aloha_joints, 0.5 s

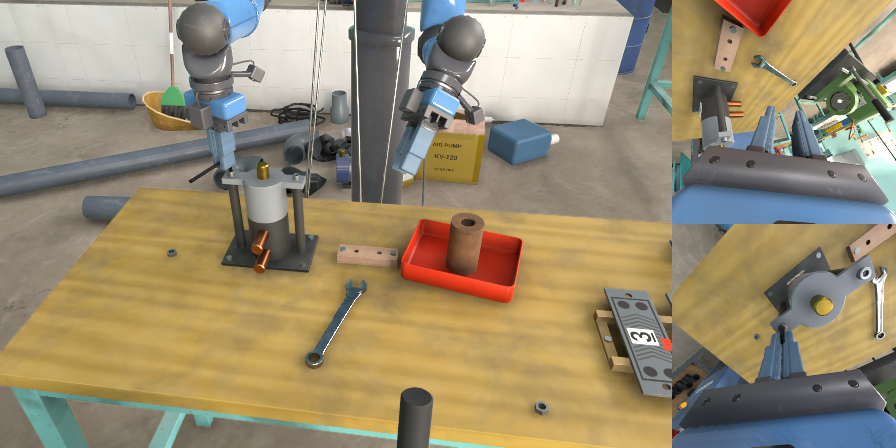R joints -22 45 54 0 -99 30, 639 8 206, 0 0 -100, 14 99 0, 5. L joints 21 4 113 23 -80 -72, 562 314 226, 65 -15 -74, 65 62 44, 26. Torso joints 831. Base. Camera 1307 555 662, -73 -36 -58, -43 90 -2
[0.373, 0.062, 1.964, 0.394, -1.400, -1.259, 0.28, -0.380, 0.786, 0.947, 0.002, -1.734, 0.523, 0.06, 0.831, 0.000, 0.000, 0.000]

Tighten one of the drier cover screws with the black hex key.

[0.373, 0.063, 1.963, 0.394, -1.400, -1.259, 0.28, -0.374, 0.766, 0.984, -0.002, -1.747, 1.106, 0.00, 0.831, 0.000, 0.000, 0.000]
